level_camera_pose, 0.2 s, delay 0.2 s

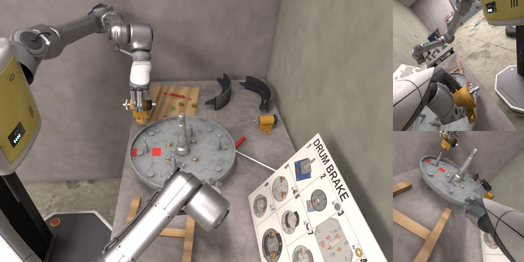R 23 725 471, 0 100 1, 12 -1 99, 39, tips 31 105 101, 29 155 105, 5 166 110, -19 156 105. L -196 601 843, 0 100 0, -5 0 100, 35, tips 15 -26 134, 26 -76 135, 7 -77 135, -11 -46 60. Base. Camera 804, 0 65 76, 100 0 0
R506681368500600501512499599039t500500500i500500500m500500500r500500500 L451650461500600500495500600035t500500500i500500500m500500500r500500500 B500500500

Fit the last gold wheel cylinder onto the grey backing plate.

R506682368500600500512500599037m500496504r500500501 L460643438500600500494500600019t505455480i497525492m499525490
